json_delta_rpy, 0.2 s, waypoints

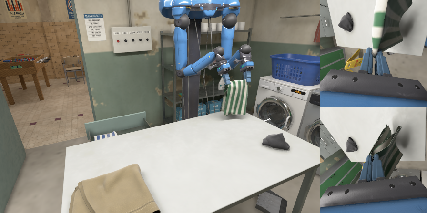R 414 -36 1113, 49 4 -87, -86 20 -47, 4. L 447 107 1116, 44 -18 -88, -86 20 -47, 12. Base. Camera 1386 -926 1476, -86 34 -39, 38 92 -3

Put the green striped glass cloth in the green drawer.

{"right": {"position": {"x": -19.4, "y": 12.8, "z": -0.1}, "rotation": {"roll": -0.9, "pitch": -1.3, "yaw": 10.4}, "grip": 0.00}, "left": {"position": {"x": -45.6, "y": 16.7, "z": -1.9}, "rotation": {"roll": -1.0, "pitch": -1.3, "yaw": 10.5}, "grip": 0.07}, "base": {"forward": 0.1, "left": -0.3, "turn_left": 0.0}}
